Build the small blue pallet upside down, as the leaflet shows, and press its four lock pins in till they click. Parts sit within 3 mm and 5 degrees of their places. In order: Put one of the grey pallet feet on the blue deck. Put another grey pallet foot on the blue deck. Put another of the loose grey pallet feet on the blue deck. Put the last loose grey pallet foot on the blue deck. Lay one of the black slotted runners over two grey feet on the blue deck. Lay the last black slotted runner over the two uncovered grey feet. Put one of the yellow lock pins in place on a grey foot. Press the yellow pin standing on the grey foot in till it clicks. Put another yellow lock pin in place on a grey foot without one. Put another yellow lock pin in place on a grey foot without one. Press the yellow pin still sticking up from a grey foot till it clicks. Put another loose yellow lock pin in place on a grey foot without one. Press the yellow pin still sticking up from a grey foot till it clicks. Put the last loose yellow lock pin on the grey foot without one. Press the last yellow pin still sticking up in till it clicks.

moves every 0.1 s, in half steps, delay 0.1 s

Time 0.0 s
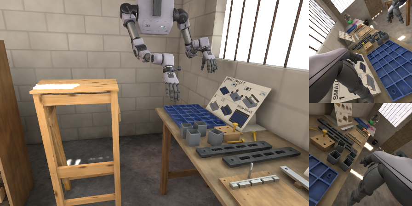C518 R527571498500600500523500403096t515488623i526605624m505606625r484606622l460602603e475515589 L596543585500600500477500597096t515512623i526395624m505394625r484394622l460398603e587516687

hold
B502499500
B505495500
B511489500
B517482500
B523477499
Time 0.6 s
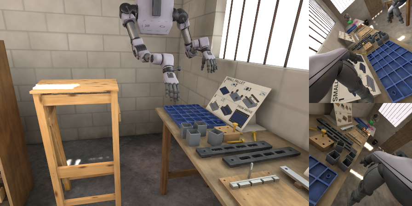C518 R526572496500600500523500403096t515488623i526605624m505606625r484606622l460602603e474515587 L595543583500600500477500597096t515512623i526395624m505394625r484394622l460398603e585516685

B528472499
B533467500
B538463500
B542459499
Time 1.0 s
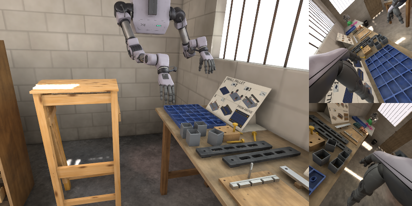C518 R518572483500600500523500403096t515488623i526605624m505606625r484606622l460602603e465515574 L587543569500600500477500597096t515512623i526395624m505394625r484394622l460398603e577516671

B546455499
B548452499
B550450499
B551449499
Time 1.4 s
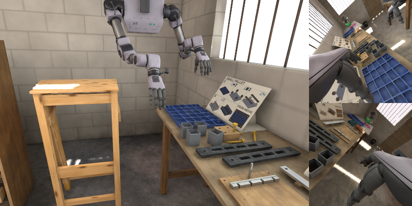C518 R504572460500600500523500403096t515488623i526605624m505606625r484606622l460602603e452515551 L573543546500600500477500597096t515512623i526395624m505394625r484394622l460398603e564516649

B552448500
B553447500
B553447499
B552449499
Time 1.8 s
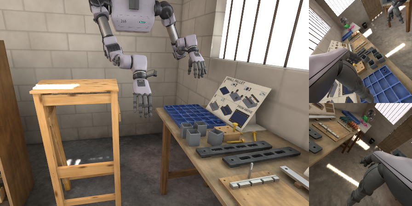C518 R488572434500600500523500403096t515488623i526605624m505606625r484606622l460602603e436515525 L557543520500600500477500597096t515512623i526395624m505394625r484394622l460398603e548516623

B550451499
B549452499
B546455499
B542458499
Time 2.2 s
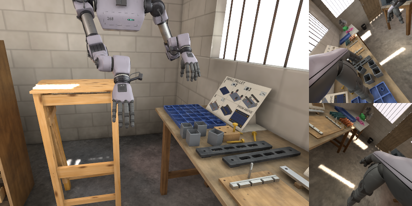C518 R472571409500600500523500403096t515488623i526605624m505606625r484606622l460602603e420515500 L541543494500600500478500597096t515512623i526395624m505394625r484394622l460398603e533516597

B537463500
B534466500
B530471500
B524476499
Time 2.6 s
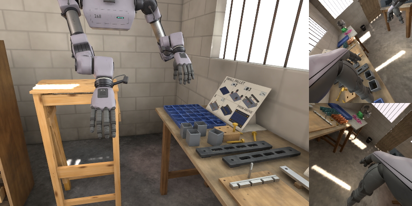C518 R460571390500600500522500403096t515488623i526605624m505606625r484606622l460602603e408515481 L529543475500600500478500597096t515512623i526395624m505394625r484394622l460398603e521516578

B517482499
B512488500
hold
hold
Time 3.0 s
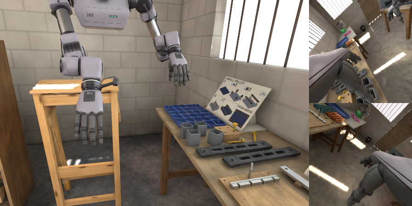C518 R453571380500600500522500403096t515488623i526605624m505606625r484606622l460602603e402515471 L523543465500600500478500598096t515512623i526395624m505394625r484394622l460398603e515516568

hold
hold
hold
hold
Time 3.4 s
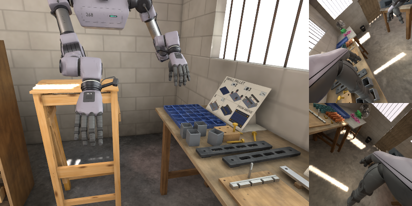C518 R453572380500600500522500403096t515488623i526605624m505606625r484606622l460602603e402515471 L523543465500600500478500597096t515512623i526395624m505394625r484394622l460398603e515516568

hold
R500506500 L500506500
R500518500e500518500 L500518500e500518500
R500536500e500536500 L500536500e500536500
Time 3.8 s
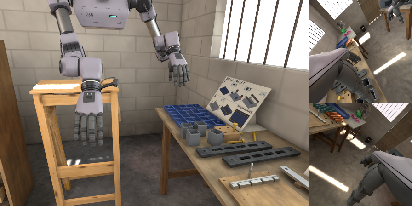C518 R454572379500600500522500403096t515488623i526605624m505606625r484606622l460602603e402515471 L523544465500600500478500598096t515512623i526395624m505394625r484394622l460398603e514516568

R500552500e500548500 L500550500e498548500
R500554500e500546498 L500554500e492550501
R500550500e498544500 L500550500e494546501
R500544500e500544500 L500544500e498544500
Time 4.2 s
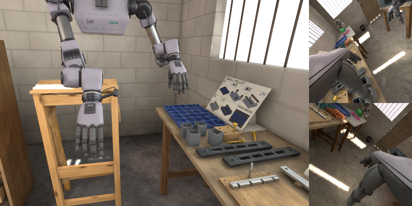C518 R453582379500600500522500403096t515488623i526605624m505606625r484606622l460602603e402523471 L523554465500600500478500597096t515512623i526395624m505394625r484394622l460398603e513525568

R500532500e500544502 L500532500e508540499
R500516500e500532504 L500516500e512526499
hold
hold
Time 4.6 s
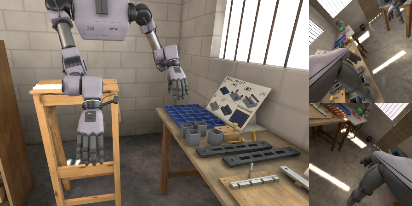C518 R453588379500600500522500403096t515488623i526605624m505606625r484606622l460602603e402532471 L523560465500600500478500597096t515512623i526395624m505394625r484394622l460398603e514533568

hold
hold
hold
R498500498498502500500
R491502493496506498500
